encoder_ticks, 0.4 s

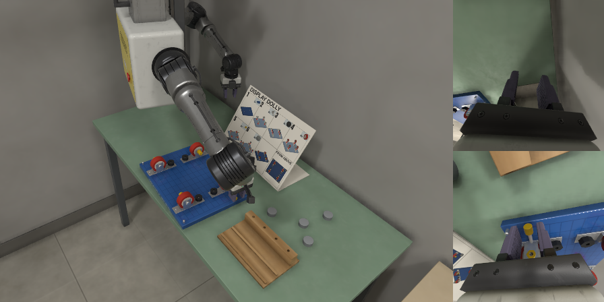R joints 25 81 -81 126 48 -50 135, 222 -376 62, -2 11 -99, -98 -19 0, 30. L joints 80 46 -113 115 70 -67 -26, 420 210 149, 0 0 -100, 98 -17 0, 36. Torso joints 482. Base. Camera -208 -1216 1052, 31 71 -63, 93 -36 6
2331,2974,1124,3481,2598,1484,3588,30,2964,2576,763,3361,2844,1291,1758,36,482,0,0,2048

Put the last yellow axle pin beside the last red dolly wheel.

2343,3003,1137,3519,2621,1466,3578,79,2964,2576,763,3361,2844,1291,1758,36,482,0,0,2048
